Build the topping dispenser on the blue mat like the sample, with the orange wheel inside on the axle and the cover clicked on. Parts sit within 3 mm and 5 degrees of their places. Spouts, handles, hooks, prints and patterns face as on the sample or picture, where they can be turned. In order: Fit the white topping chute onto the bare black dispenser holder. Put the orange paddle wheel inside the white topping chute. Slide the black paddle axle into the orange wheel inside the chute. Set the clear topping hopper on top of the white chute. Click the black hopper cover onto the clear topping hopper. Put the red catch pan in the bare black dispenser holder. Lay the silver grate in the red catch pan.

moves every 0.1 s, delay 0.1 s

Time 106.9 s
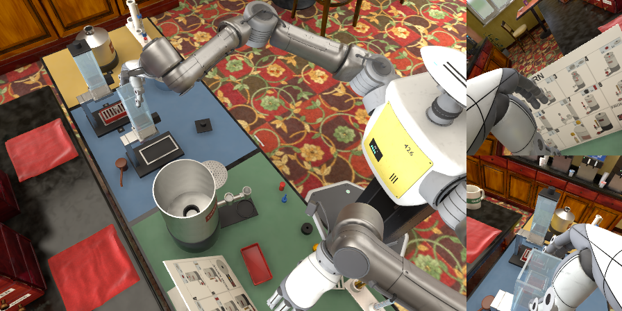C558 R425684417474595482445500583055t513514634i526586635m507586635r489547560e520655462 L532685280500600500572500569072t511493634i525405635m507405635r489457571e620633244

Rt501515498
Rt501515499
Rt501515499m500493499
Rt501515499i500493500
R501497501t501516499
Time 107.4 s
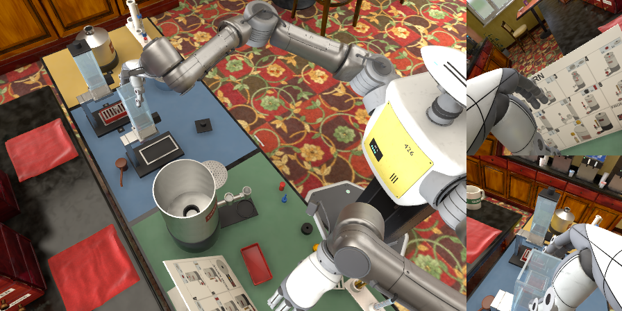C558 R425683417473595482445500583055t512513634i525585635m507585635r489547560e520655462 L532684280500600500572500569072t511493634i525405635m507405635r489457571e620633244

R501496501t501515498i500493499
R502496500t501514499
Rt500513499
Rt500513498i499494499
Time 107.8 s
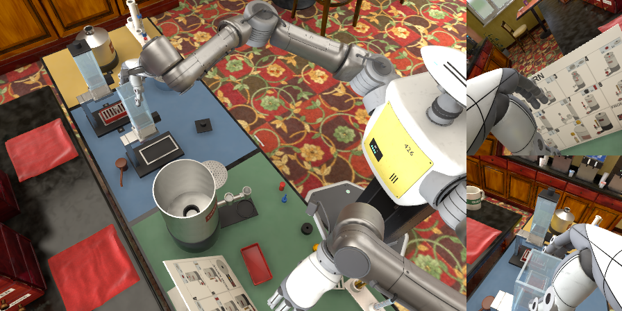C558 R425683417473595482445500583055t513514634i526585636m507586635r489547560e520654462 L532684280500600500572500569072t511493634i525405635m507405635r489457571e620633244

Rt501515498
Rt501516498i499494499
R501502501t501515498
R501506500t501514499m499494499
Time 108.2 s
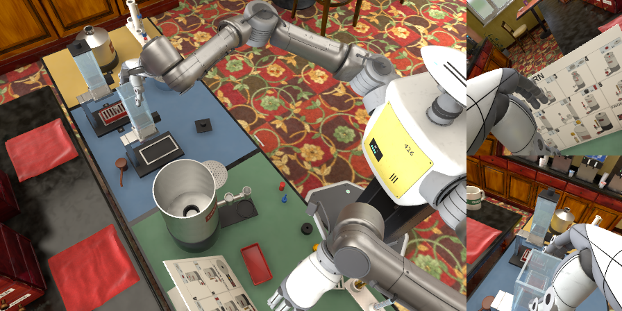C558 R425683417473595482445500583055t513514634i526585635m507586635r489547560e520654462 L532684280500600500572500569072t511493634i525405635m507405635r489457571e620633244

R502506500t500506500i500497500m500497500
Rt500499500i500500501m501500500
R501503501i500501500m500501500
Rt500499500i500501500e499499496
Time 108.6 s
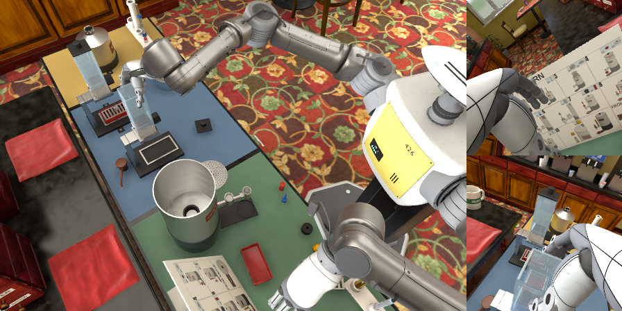C558 R425684417473595482445500583058t512512634i526586636m508586635r489547560e520655462 L532684280500600500572500569072t511493634i525405635m507405635r489457571e620633244

Rm500501500
Rt500498500i500502500m500502500
Rt499495500i500506500m500506500r500499502
Rt499494500i500508500m500508500r500497506
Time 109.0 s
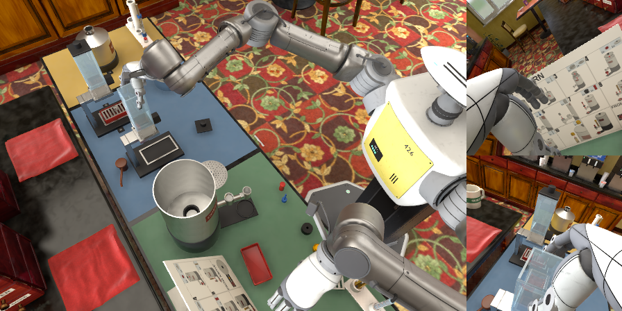C558 R425685417473595482445500583061t512511634i526588636m507588635r489547560e520654462 L532684280500600500572500569072t511493634i525405635m507405635r489457571e620633244

Rt499496500r500497507
Rt500499500r500498507
Rr500499505
Rr500500504
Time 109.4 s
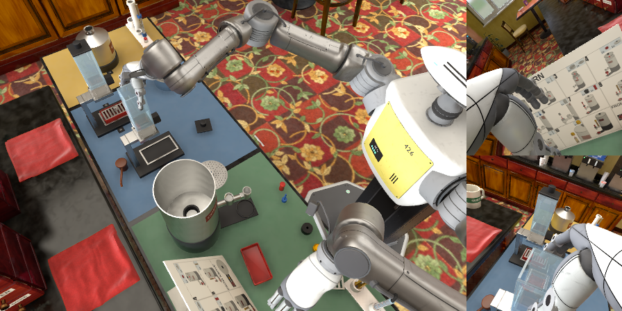C558 R425685417473595482445500583073t511506634i526595636m507595635r489544568e520655462 L532684280500600500572500569072t511493634i525405635m507405635r489457571e620633244

R501491501
R501480501m499500500
R502472500
R502470499
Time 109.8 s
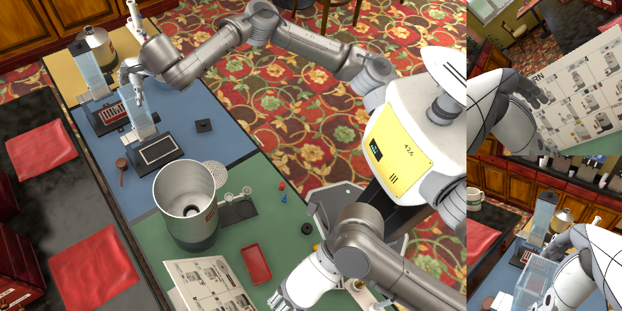C558 R425680417473595482445500583072t511506634i526595636m507595635r489544571e520653462 L532684280500600500572500569072t511493634i525405635m507405635r489457571e620633244

R501472500
R501478501
R501487501
hold
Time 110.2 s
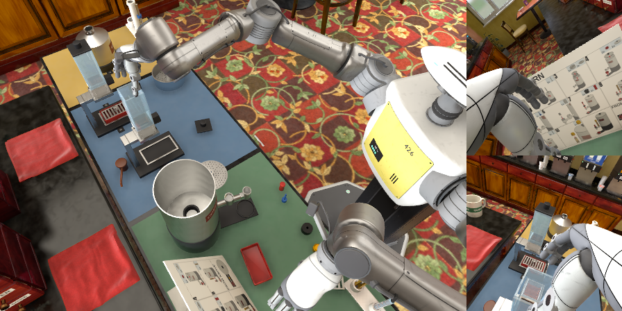C558 R425670417473595482445500583072t511506634i526595636m506595635r489544571e521649458 L532684280500600500572500569072t511493634i525405635m507405635r489457571e620633244

hold
R502499500
hold
hold
R502499501
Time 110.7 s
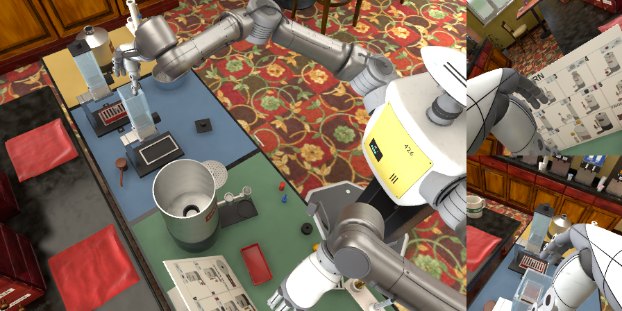C558 R425669417473595482445500583072t511506634i526595636m506595635r489544571e521648458 L532684280500600500572500569072t511493634i525405635m507405635r489457571e620633244

R502499501
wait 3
Rt499498500i498504500m500491498
Rt499492501i495510501m499474487
Rt498487500i494514500m499456464
Rt498487499i493512499m500464455
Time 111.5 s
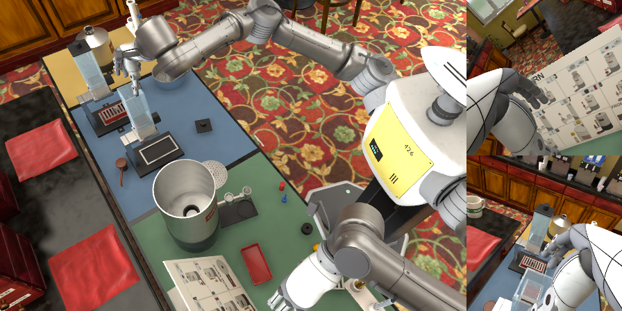C558 R425669417473595482445500583072t510501635i523603636m506577628r489544571e521648458 L532684280500600500572500569072t511493634i525405635m507405635r489457571e620633244

Rt499491498i495506498m501480461
hold
Rm501499491
Rm500499497
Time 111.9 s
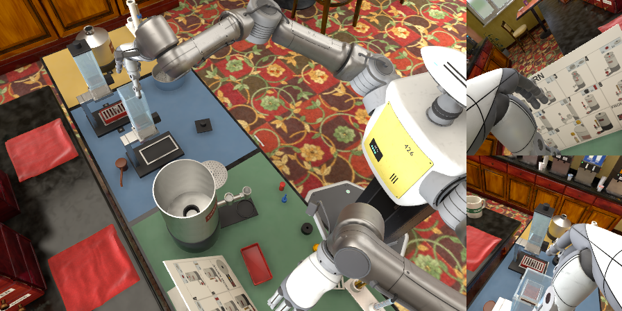C558 R425669417473595482445500583072t509490633i517609635m506547583r489544571e521648458 L532684280500600500572500569072t511493634i525405635m507405635r489457571e620633244

R506500504500499499500t501505501i500499500
R517502513501497498500t501509501i499496500e507498520
R529506523502496498500t502511501i500493500e513498537
R537512529502495497500t502511500i500494499
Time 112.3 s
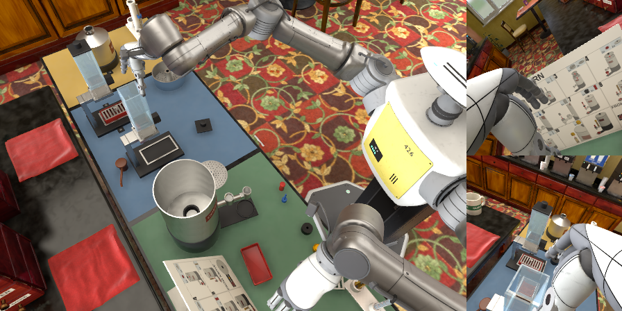C558 R429670420475595483442500582062t510496634i516603637m506547580r489544571e522648462 L532685280500600500572500569072t511493634i525405635m507405635r489457571e620633244

R539517531502494496500t502511500
R539521531503493495500t502511500i500495499
R539522529503493495500t502511500i500493499
R539524529503494495500t502511500i500490500e525505538
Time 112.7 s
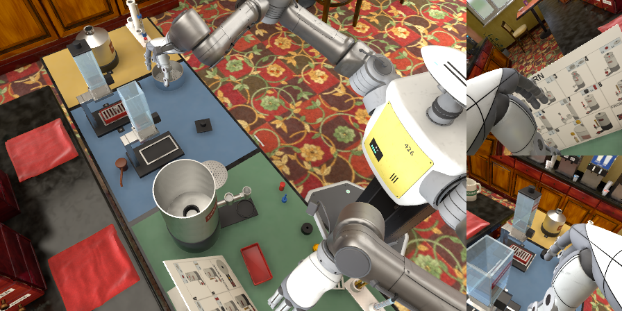C558 R446678433481597485435499576045t512510634i517596636m506547580r489544571e531649483 L532684280500600500572500569072t511493634i525405635m507405635r489457571e620633244

R537527528503494495500t502510500i500490500e526505535
R534532526503493496500t502509500i500489500e524508531
R530537523503493496500t500502500i499489500e522510527
R525542519503494496500t500502500i500495500m500500499e518510521
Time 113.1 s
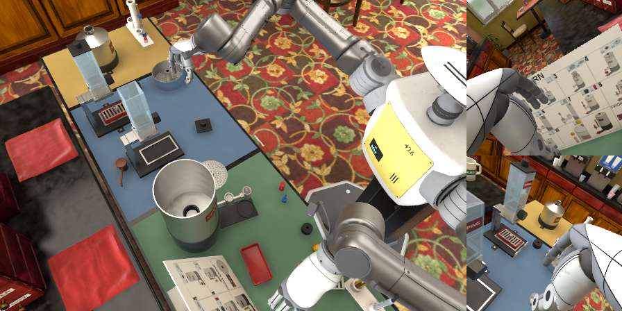C558 R460691444487598488428499570027t514522634i517583635m506547580r489544571e542652499 L532684280500600500572500569072t511493634i525405635m507405635r489457571e620633244

R520545515504494496500t499495500i499500500m500501500
R515548511504494496500t500499500i500498500
R512550508503494496500t500503500
R509551506503494497500t501511498i501489498m500500499r500500499
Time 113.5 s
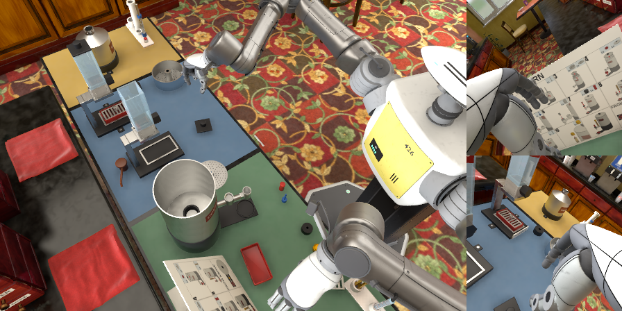C558 R468711450493599493422499563028t513520634i516580635m506547580r489544571e549657507 L532684280500600500572500569072t511493634i525405635m507405635r489457571e620633244

R507552504504493497500t500501500i500499500m500499500r500499500
R506553503504493497500t500500501i500501500e494516500
R505551503503494498500m500500501r500500501e493515498
R504546502502496499500
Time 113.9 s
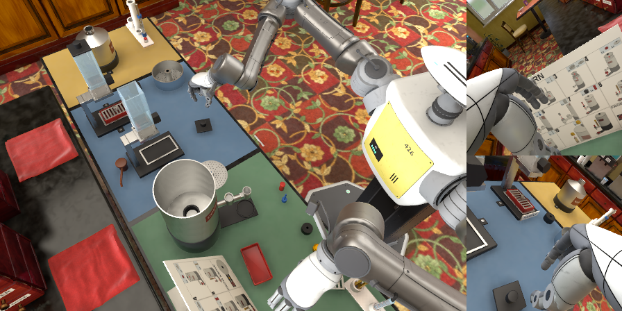C558 R471733452498600498417500555022t514523634i517577635m507546580r489543571e549664509 L532684280500600500572500569072t511493634i525405635m507405635r489457571e620633244

R503542502502497499500
R502532501
R502521500t500500499
R501509499
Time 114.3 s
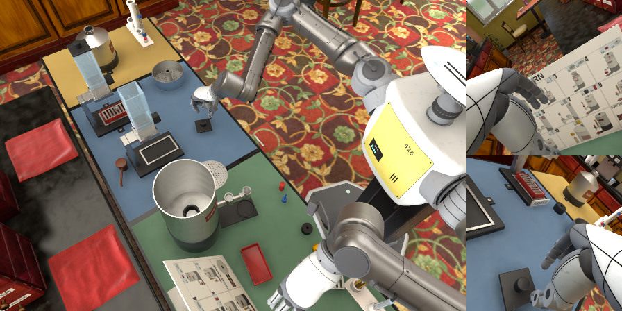C558 R471750453500600500415500552022t514524635i517578635m507547580r489544571e546670508 L532684280500600500572500569072t511493634i525405635m507405635r489457571e620633244

R501502500500500500500
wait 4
R500498500
hold
hold
R498508494500499500500
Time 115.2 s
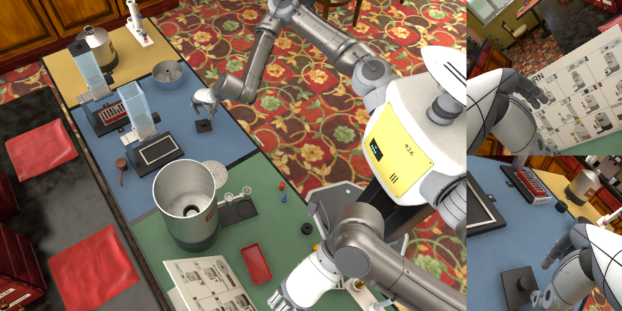C558 R471751453500600500415500552022t514524634i517578635m507547580r489544571e545672508 L532684280500600500572500569072t511493634i525405635m507405635r489457571e620633244

R496517490t500501500i500499500
R497520492500499500500
R500517497t500506499i500494499m500500498r500500499
R501509499t500502500i499498500m500501500r500499500
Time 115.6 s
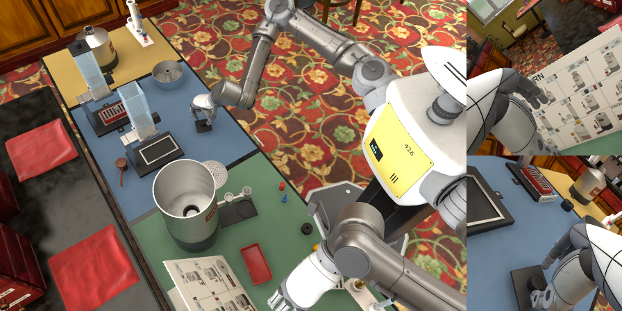C558 R470757450500600500414500551021t514524634i517577635m507547580r489544571e542675505 L532684280500600500572500569072t511493634i525405635m507405635r489457571e620633244

R502503500t500503500i500497500m500500499r500500499
Rt500509499i501491499m500500498r500500497
Rt500500501i500498500m500500501r500501500
Rt500502501i499497501r500500501
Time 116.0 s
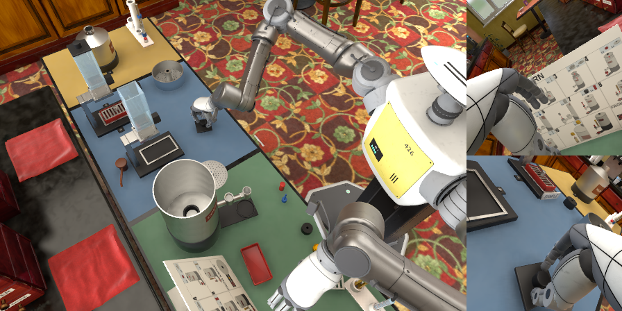C558 R470760450500600500414500551014t515529634i517573635m507547579r489543570e542677505 L532684280500600500572500569072t511493634i525405635m507405635r489457571e620633244

Rt500501501i499503501
Rt501504500
Rt501505500
Rt501505500
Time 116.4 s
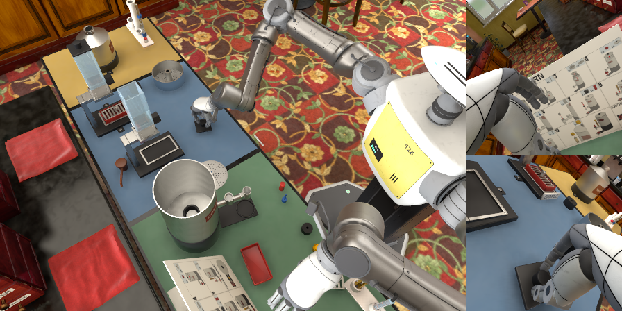C558 R470760450500600500414500551011t515532634i516572636m507547580r489543571e542677505 L532684280500600500572500569072t511493634i525405635m507405635r489457571e620633244

Rt500502500i500499500
Rt500506498i501492498m500500499r500500499
Rt501512496i502485496m500500496r500500497
Rt501516495i502482495
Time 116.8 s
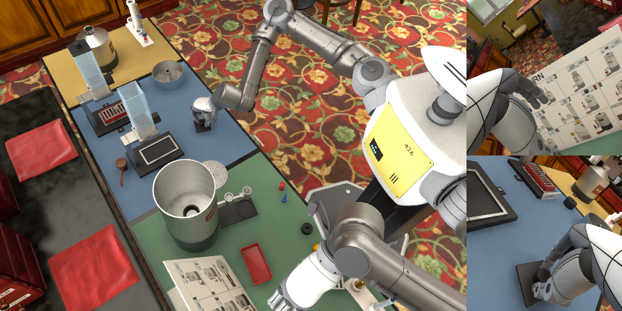C558 R470760450500600500414500551007t516535634i517571635m507547580r489543571e542677505 L532684280500600500572500569072t511493634i525405635m507405635r489457571e620633244

Rt501516494i502484495m500500497r500500497
Rt501516494m500500497r500500497
Rt501516494m500500497r500500497
Rt501516495m500500497r500500497
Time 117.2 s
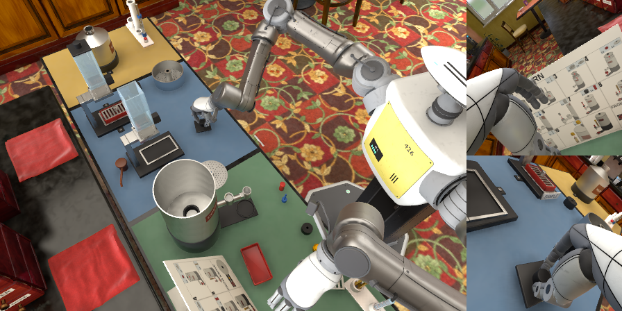C558 R470760450500600500414500551006t516536634i516569635m507548575r489544566e542677505 L532684280500600500572500569072t511493634i525405635m507405635r489457571e620633244

Rt501516495m500500497r500501497
R501495500t501516495m500500497r500501497
R501480500t501516495m500500497r500501497e502489501
R501463500500499500500t501516495m500500497r500501498e505480502
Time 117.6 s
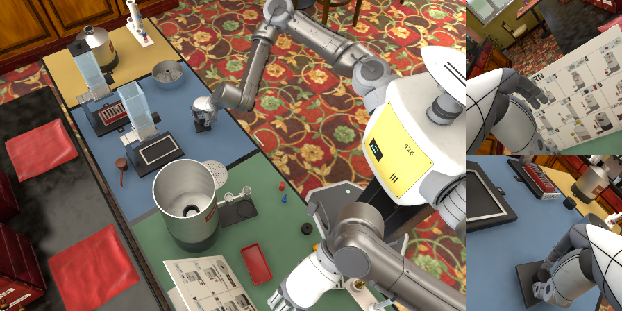C558 R470759450500600500414500551006t516536634i516569635m507548572r489544563e542677505 L532684280500600500572500569072t511493634i525405635m507405635r489457571e620633244

R501450500500497500500t501516495m500500497r500501498
R501444500500496500500t501516495m500501498r500501499
R501443500500495500500t501516495r500501499
R501443499500495500500t501516495m500501499
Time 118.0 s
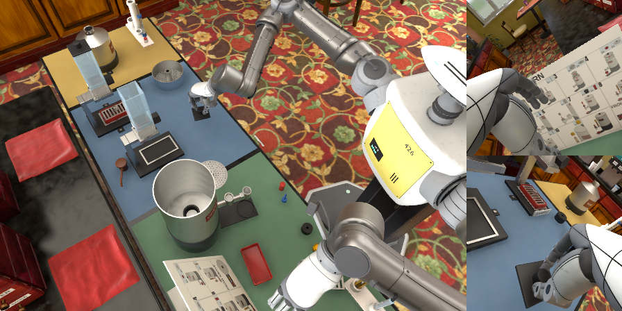C558 R470738450499600500412500547007t516536634i516569635m507548568r489546560e546667508 L532684280500600500572500569072t511493634i525405635m507405635r489457571e620633244

R501443499501495500500t501516495
R500443499501495500500t501516495e507479499
R498444497500496499500t501516495
R494443494500496500500t501516495
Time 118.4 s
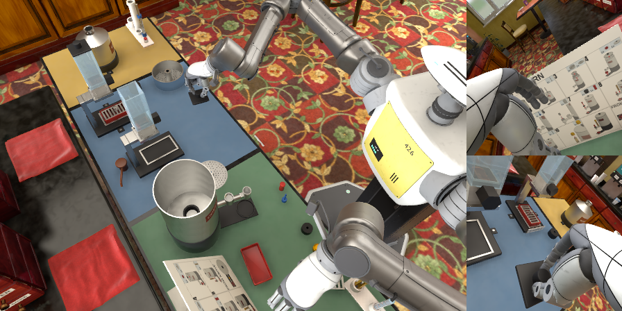C558 R470714450499600500408499540007t516536634i516569635m507549568r489546560e551659509 L532684280500600500572500569072t511493634i525405635m507405635r489457571e620633244

R488446490500495500500t501516495
R483448486500495500500t501516495
R478452482500495500500t501516495
R474456479501495500500t501516495e476487472
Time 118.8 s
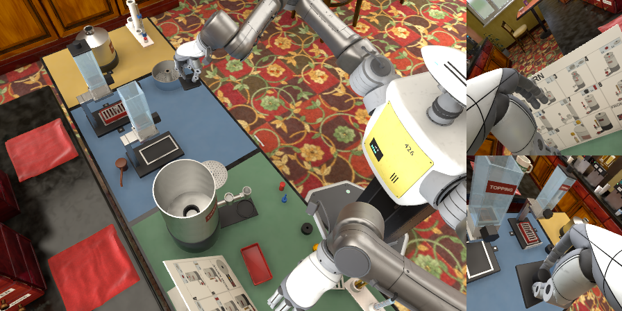C558 R464691445500600500406500534007t516536634i516569635m507549568r489546560e549653505 L532684280500600500572500569072t511493634i525405635m507405635r489457571e620633244

R471460476501495501500t501516495
R468463474500496501500t501516495
R465467472500496501500t501516495
R463470471500495501500t501516495
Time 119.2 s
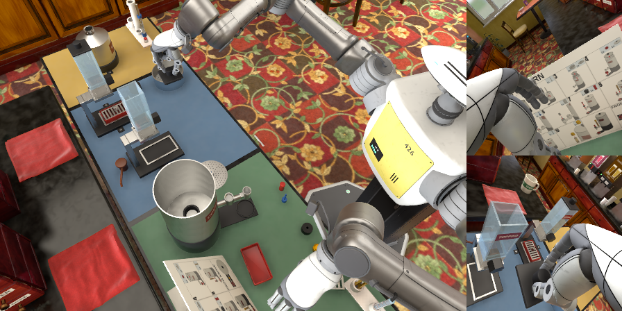C558 R450675435500600500404500527007t516536634i516569635m507549568r489546560e538648492 L532684280500600500572500569072t511493634i525405635m507405635r489457571e620633244

R462473470500495501500t501516495
R462474470500496502500t501516495e476491446
R464478470500496502500t501516495e479492444
R469485473501496502500t501516495e483496447
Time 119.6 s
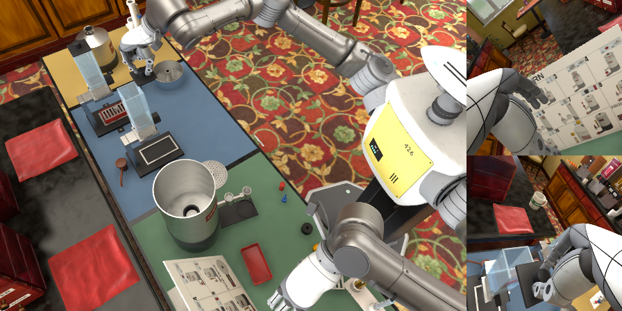C558 R434664422501600500402501520007t516536634i516569635m507549568r489546560e527644471 L532685280500600500572500569072t511493634i525405635m507405635r489457571e620633244

R481500481t501516495
R494512490t501516495
R500512499t501516495
Rt501516495
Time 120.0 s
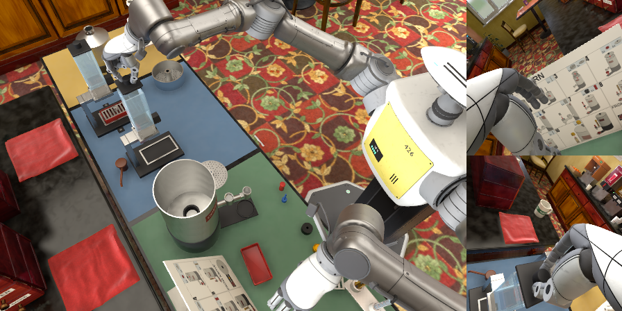C558 R427665414500600501402500517007t516536634i516569635m507549568r489546560e523644458 L532685280500600500572500569072t511493634i525405635m507405635r489457571e620633244

Rt501516495
Rt501516495
Rt501516495
Rt501516495
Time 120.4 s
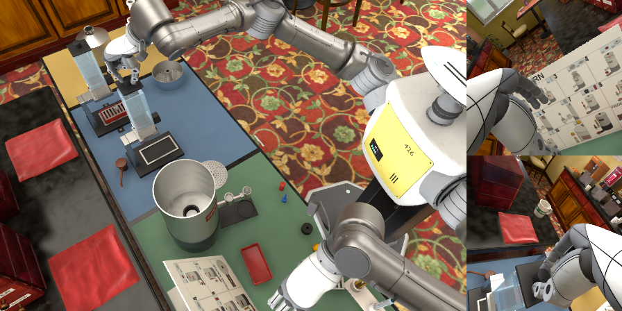C558 R427665415499600501402499518007t516536634i516569635m507549568r489546560e523644459 L532684280500600500572500569072t511493634i525405635m507405635r489457571e620633244

Rt501516495
R502500501t501516495
Rt501516495
Rt501516495
Rt501516495i503484495
Rt501516495
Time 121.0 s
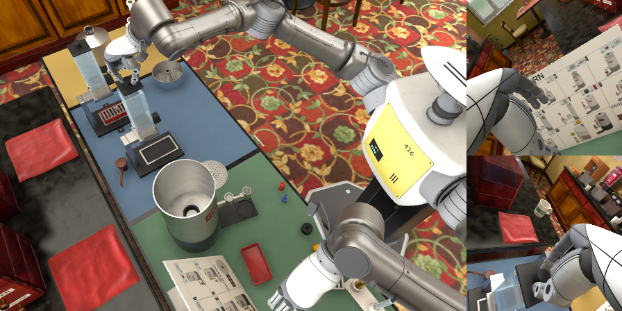C558 R427666415499600501402499518007t516536634i516569635m507549568r489546560e523645459 L532684280500600500572500569072t511493634i525405635m507405635r489457571e620633244

R501500501t501516495
R500504502t501516495
R499507503t501516495
R499509503499501500500t501516495
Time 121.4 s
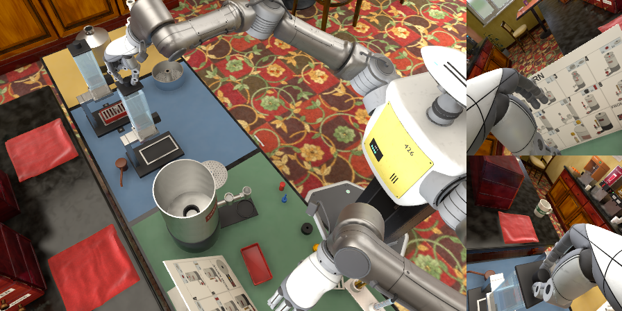C558 R427666415499600501402499518007t516536634i517569635m507549568r489546560e523645459 L532684280500600500572500569072t511493634i525405635m507405635r489457571e620633244

R499508502t501516495
R499507502t501516495
R500506502t501516495
R501505502t501516495
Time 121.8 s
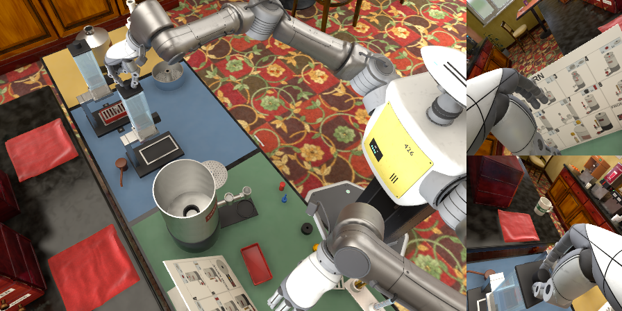C558 R426670416499600500402500519007t516536634i517569635m507549568r489546560e522647460 L532684280500600500572500569072t511493634i525405635m507405635r489457571e620633244

R502505501t501516495
R502505501t501516495
R501505501t501516495
R501507501t501516495
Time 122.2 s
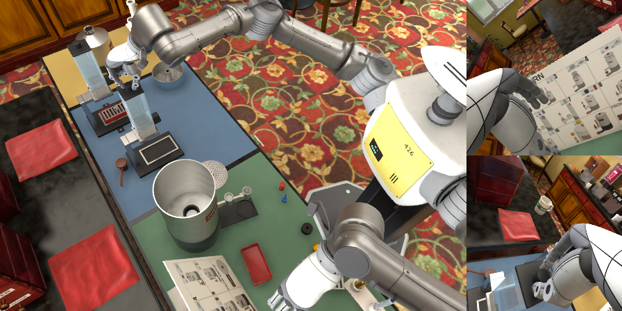C558 R426672416499600500402499519007t516536634i517569635m507549568r489546560e522648462 L532684280500600500572500569072t511493634i525405635m507405635r489457571e620633244

R501508501t501515495
R501508501t501515495
Rt501515495
Rt501515495
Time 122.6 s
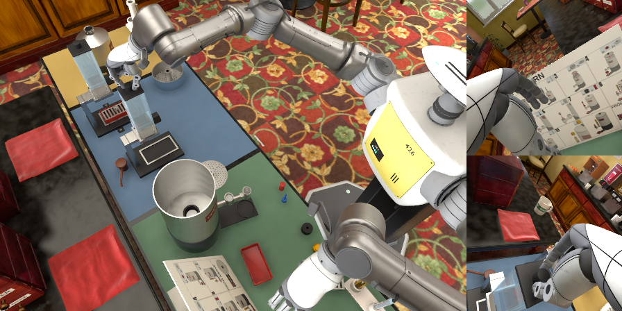C558 R426673416498600500402498519007t516536633i517570635m507549568r489546560e522649462 L533684280500600500572500569072t511493634i525405635m507405635r489457571e620633244

R501508501t501515495
R501506500t501515495
R501502500t501515495
R501498500t501515495
